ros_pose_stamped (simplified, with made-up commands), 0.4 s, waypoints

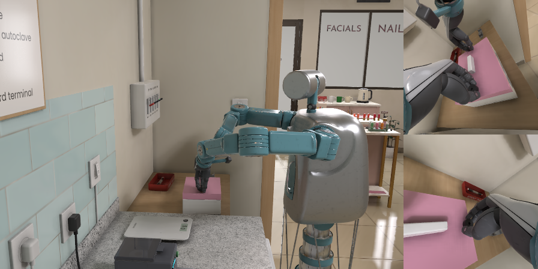R 517 -93 983, 0 0 -100, 80 -60 0, 18, tips 15 31 124, 21 63 125, 4 64 124. L 501 85 983, 0 0 -100, -40 92 0, 17, tips 16 -31 124, 22 -62 125, 4 -64 125. Base. Camera 370 1535 1508, 9 -98 -20, -100 -10 1
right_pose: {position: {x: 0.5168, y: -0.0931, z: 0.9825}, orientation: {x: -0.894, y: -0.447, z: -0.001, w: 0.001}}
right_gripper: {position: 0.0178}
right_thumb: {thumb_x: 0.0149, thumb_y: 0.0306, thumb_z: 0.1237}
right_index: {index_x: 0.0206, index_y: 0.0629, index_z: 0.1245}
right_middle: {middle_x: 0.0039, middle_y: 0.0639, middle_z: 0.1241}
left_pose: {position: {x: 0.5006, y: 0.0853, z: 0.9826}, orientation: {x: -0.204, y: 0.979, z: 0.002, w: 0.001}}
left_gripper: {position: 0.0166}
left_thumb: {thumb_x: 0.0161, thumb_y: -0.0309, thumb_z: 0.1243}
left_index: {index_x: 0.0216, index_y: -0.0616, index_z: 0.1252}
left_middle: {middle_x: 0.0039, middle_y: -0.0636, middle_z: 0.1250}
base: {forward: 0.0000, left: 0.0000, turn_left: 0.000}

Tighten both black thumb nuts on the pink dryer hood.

right_pose: {position: {x: 0.5174, y: -0.0969, z: 0.9814}, orientation: {x: -0.995, y: -0.097, z: 0.005, w: 0.002}}
right_gripper: {position: 0.0042}
right_thumb: {thumb_x: 0.0169, thumb_y: 0.0515, thumb_z: 0.1157}
right_index: {index_x: 0.0201, index_y: 0.0517, index_z: 0.1209}
right_middle: {middle_x: 0.0041, middle_y: 0.0593, middle_z: 0.1226}
left_pose: {position: {x: 0.5007, y: 0.0871, z: 0.9818}, orientation: {x: 0.157, y: 0.988, z: 0.001, w: 0.002}}
left_gripper: {position: 0.0025}
left_thumb: {thumb_x: 0.0160, thumb_y: -0.0520, thumb_z: 0.1171}
left_index: {index_x: 0.0205, index_y: -0.0484, index_z: 0.1204}
left_middle: {middle_x: 0.0047, middle_y: -0.0552, middle_z: 0.1213}
base: {forward: -0.0001, left: -0.0001, turn_left: 0.000}
